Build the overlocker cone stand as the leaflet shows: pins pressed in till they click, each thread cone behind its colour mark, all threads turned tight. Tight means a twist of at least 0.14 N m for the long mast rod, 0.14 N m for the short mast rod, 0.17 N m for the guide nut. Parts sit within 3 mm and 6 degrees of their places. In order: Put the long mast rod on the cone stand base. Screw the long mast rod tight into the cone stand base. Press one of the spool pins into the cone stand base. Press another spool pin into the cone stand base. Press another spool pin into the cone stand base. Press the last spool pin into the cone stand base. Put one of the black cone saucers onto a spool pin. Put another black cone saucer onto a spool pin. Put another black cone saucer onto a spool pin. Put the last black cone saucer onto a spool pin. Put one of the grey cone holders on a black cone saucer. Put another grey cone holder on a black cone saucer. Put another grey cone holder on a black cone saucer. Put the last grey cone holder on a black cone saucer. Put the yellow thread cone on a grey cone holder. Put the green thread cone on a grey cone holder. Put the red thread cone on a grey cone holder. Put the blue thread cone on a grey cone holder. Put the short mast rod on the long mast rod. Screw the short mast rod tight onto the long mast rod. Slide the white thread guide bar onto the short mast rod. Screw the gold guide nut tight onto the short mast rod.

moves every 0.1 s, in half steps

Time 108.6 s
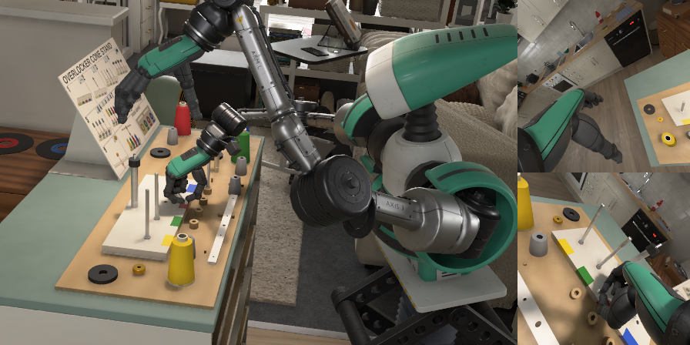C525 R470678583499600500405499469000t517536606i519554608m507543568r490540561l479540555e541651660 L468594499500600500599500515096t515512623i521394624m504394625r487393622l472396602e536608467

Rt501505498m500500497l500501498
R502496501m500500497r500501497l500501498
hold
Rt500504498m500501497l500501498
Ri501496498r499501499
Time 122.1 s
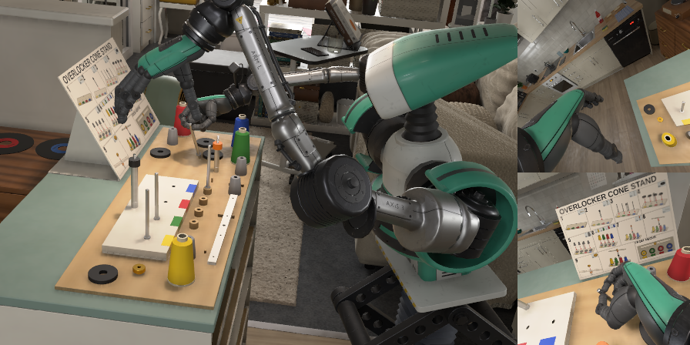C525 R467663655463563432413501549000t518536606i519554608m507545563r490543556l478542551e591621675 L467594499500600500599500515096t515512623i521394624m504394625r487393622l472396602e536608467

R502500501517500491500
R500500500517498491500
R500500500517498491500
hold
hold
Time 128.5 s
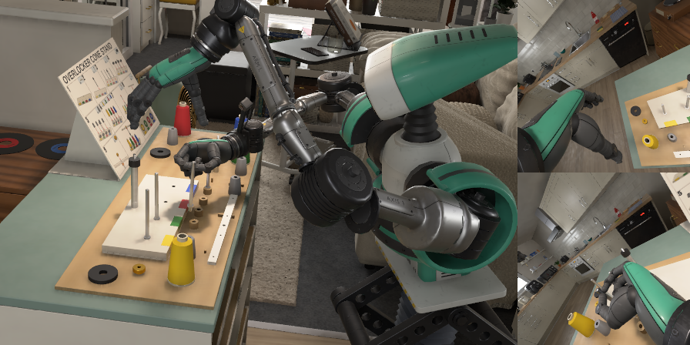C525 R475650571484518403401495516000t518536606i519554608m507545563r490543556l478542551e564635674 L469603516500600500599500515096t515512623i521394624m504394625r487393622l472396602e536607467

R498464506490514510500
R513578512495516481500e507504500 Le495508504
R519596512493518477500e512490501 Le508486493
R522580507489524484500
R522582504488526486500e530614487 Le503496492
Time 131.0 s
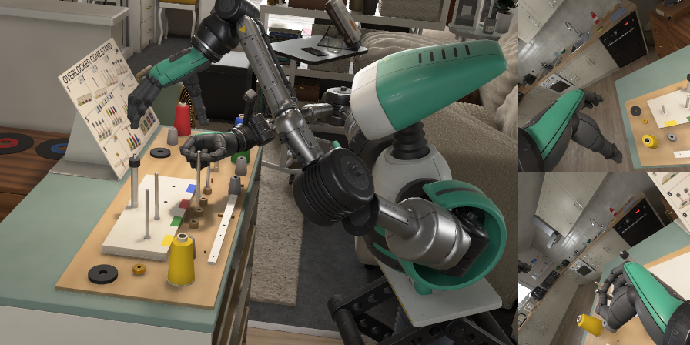C525 R478646573483512402402504518000t518536606i519554608m507545563r490543556l478542551e570646675 L469603516500600500599500515096t515512623i521394624m504394625r487393622l472396602e537607468

hold
hold
hold
hold
hold
R503500500500498500500
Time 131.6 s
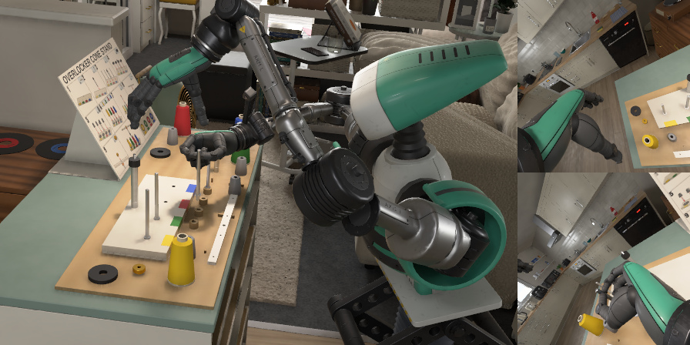C525 R478646573483512402402504517000t518536606i519554608m507545563r490543556l478542551e570646675 L469603516500600500599500515096t515512623i521394624m504394625r487393622l472396602e537607468

R504502501
R504504501498496499500
R506502499498496499500e504490501
R507502500500496497500e504486501
R507502500498496499500e504486501 Le500502500
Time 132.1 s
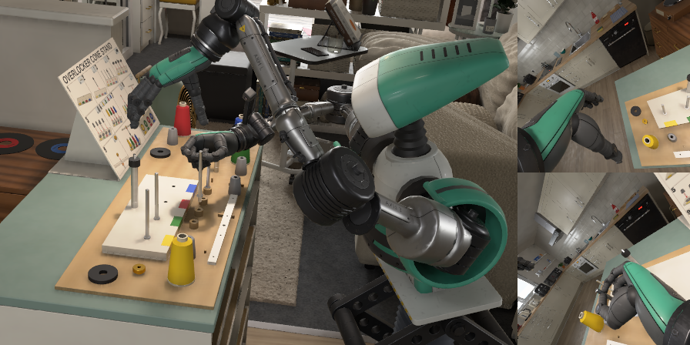C525 R479647573486511402401505514000t518536606i519554608m507545563r490543556l478542551e571644675 L469602516499600500599501515096t515512623i521394624m504394625r487393622l472396602e537606468

R507506500498496499500
R506506499498494499500
R506496499497494500500
R507498500497496500500e503482500
R507496500497496500500e502480501 Le500502500
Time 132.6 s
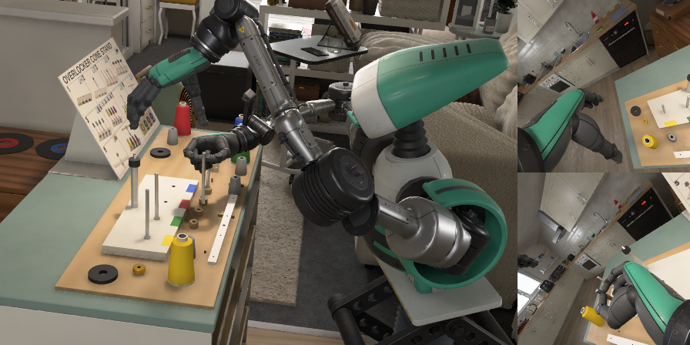C525 R481647573490509401401506510000t518536606i519554608m507545563r490543556l478542551e572642676 L469603516500600500599500515096t515512623i521394624m504394625r487393622l472396602e537606468

R504498501496498499500e500480500
R501504498496498499500t500503499i501495496e498486499
R498496499496500502500e500496500 Le506496499
R498498499496500502500e497482498 Le501506506
R497500500496502502500e497494500
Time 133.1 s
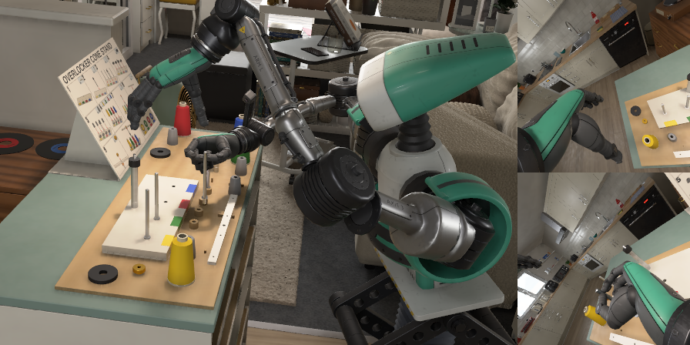C525 R482647573492506400401506508000t518536606i519553608m507545563r490543556l478542551e571638675 L469603516500600500599500515096t515512623i521394624m504394625r487393622l472396602e536607467

R496494499496502502500e495476496 Le505500504
R497504498497504500500e494498498
R494494498496504502500e491474496 Le508494503
R493506500498506499500e492504501
R490500497497506500500e494508501
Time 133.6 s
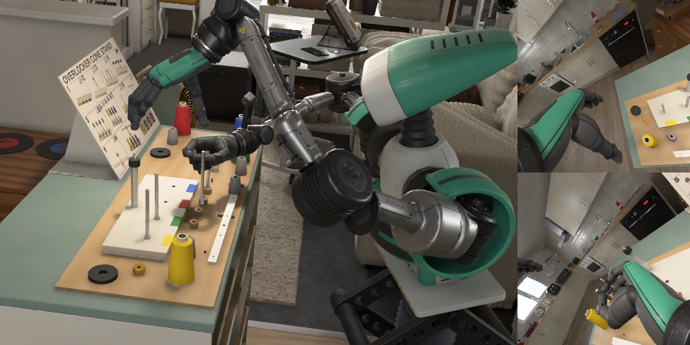C525 R480647573489503401401505511000t518536606i519553608m507545563r490543556l478542551e570636675 L470603516500600500599500515096t515512623i521394624m504394625r487393622l472396602e536607468

R492500497499504502500e494514498 Le510494500
R494500498499504502500e488462493 Le509494502
R496504499e488454496
R494506495497504500500e482462491 Le503498502
R494522491e479484491
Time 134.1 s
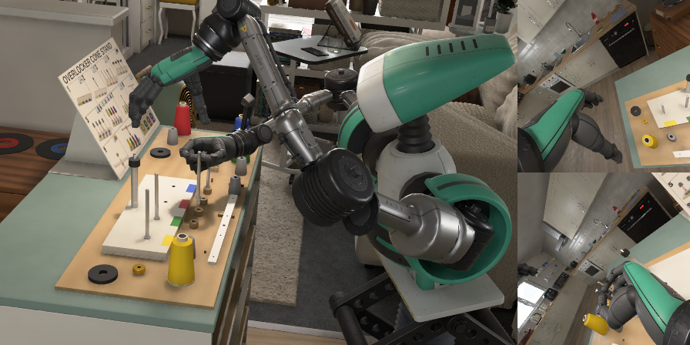C525 R478649573485502401401505515000t518536606i519553608m507545563r490543556l478542551e568634675 L470603516500600500599500515096t515512623i521394624m504394625r487393622l472396602e536607468

R493492490
hold
hold
R504498501500502500500
R500500500
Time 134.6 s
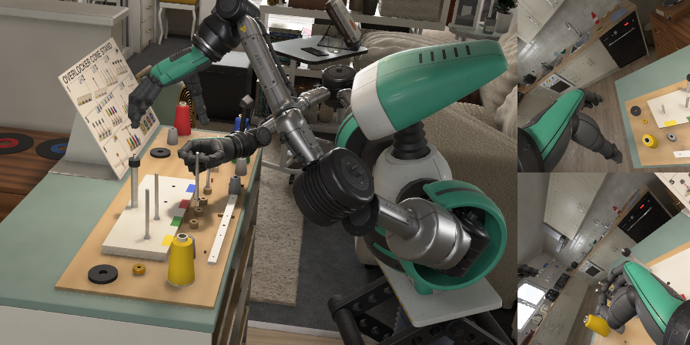C525 R478647572485501401401504515000t518536606i519553608m507545563r490543556l478542551e566631674 L470602516499600500599501515096t515512623i521394624m504394625r487393622l472396602e536607468

hold
hold
R500506500
R503514500499500502500
R502518501
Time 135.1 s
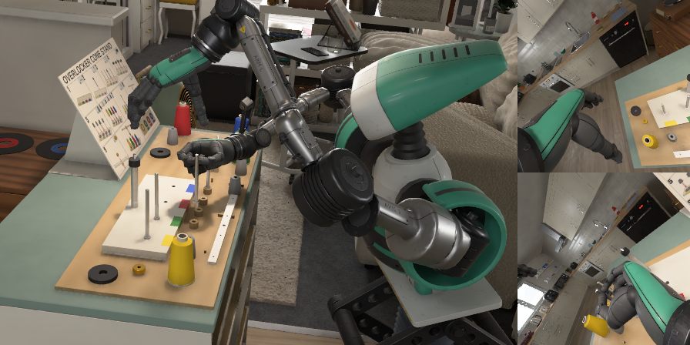C525 R477649572485501401401504515000t518536606i519553608m507545563r490543556l478542551e566632674 L470602516500600500599500515096t515512623i521394624m504394625r487393622l472396602e536607468

R500518500500500503500
R498518499500500503500
R500518500
R500518500499500502500
R500518500
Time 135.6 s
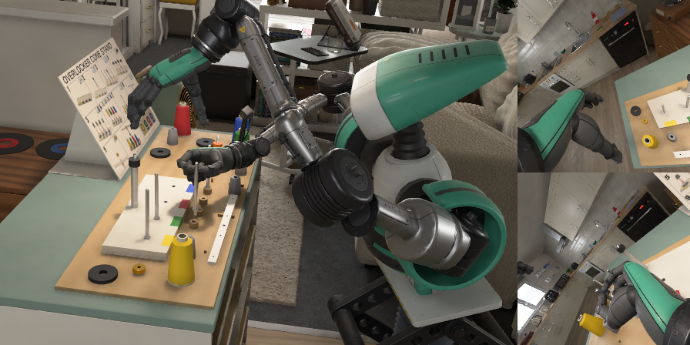C525 R477654572485500401401503515000t518536606i519553608m507545563r490543556l478542551e565636674 L469603516500600500599500515096t515512623i521394624m504394625r487393622l472396602e536607468

R500512500499500502500
hold
hold
hold
hold
R500500500
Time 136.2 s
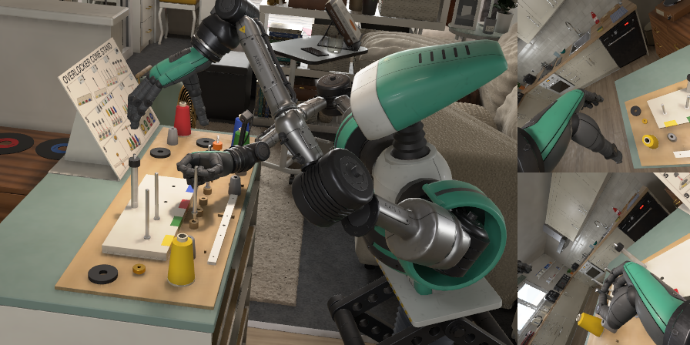C525 R477656572485499401401502515000t518536606i519553608m507545563r490543556l478542551e564638674 L469603516500600500599500515096t515512623i521394624m504394625r487393622l472396602e536607468

R500502500
R500504500
R502504501
R502504501
hold
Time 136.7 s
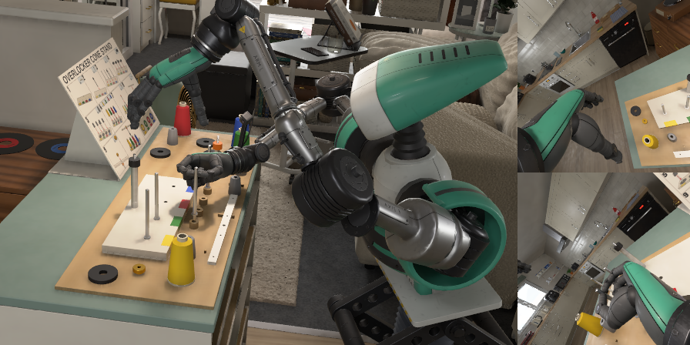C525 R477657572485499401401502515000t518536606i519553608m507545563r490543556l478542551e564638674 L469603516500600500599500515096t515512623i521394624m504394625r487393622l472396602e536607468

R500502500
R500502500
R500502500
R500502500
hold
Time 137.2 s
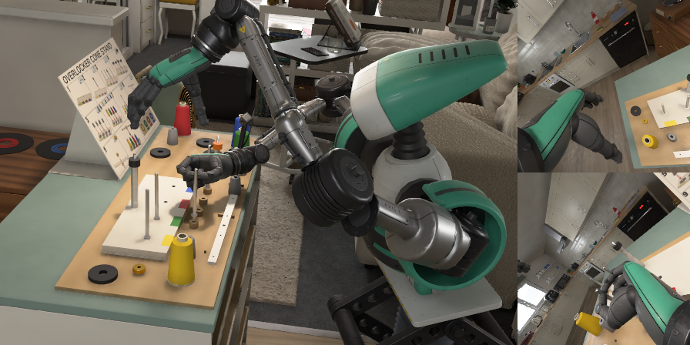C525 R477657572485499401401502515000t518536606i519553608m507545563r490543556l478542551e564638674 L469603516500600500599500515096t515512623i521394624m504394625r487393622l472396602e536607468

R500502500
hold
R500502500
R500502500
R503504500
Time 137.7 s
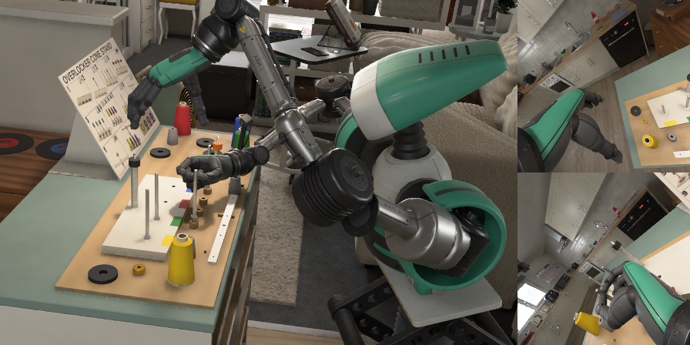C525 R477658572485499401401502515000t518536606i519553608m507545563r490543556l478542551e564639674 L469603516500600500599500515096t515512623i521394624m504394625r487393622l472396602e536607468

R503504500
R500506500
R500506500
R500506500
R500504500
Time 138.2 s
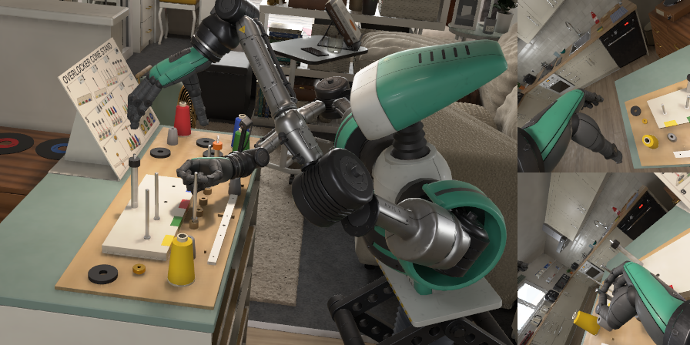C525 R477660572485499401401502515000t518536606i519553608m507545563r490543556l478542551e564640674 L469603516500600500599500515096t515512623i521394624m504394625r487393622l472396602e536607468

R500504500t499504499
hold
hold
hold
Rt500502499i501497498
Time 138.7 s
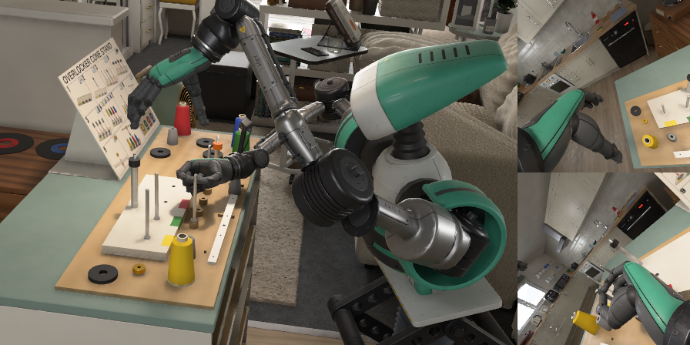C525 R477660572485499401401502515000t517536606i519553608m507545563r490543556l478542551e564640674 L469603516500600500599500515096t515512623i521394624m504394625r487393622l472396602e536607468

Rt501500500i500500501
Rt501499500i500501500
Rt500498500i499502500
Rt500497500i500503499
Rt500494501i499508500m500499503r500499502l500499502
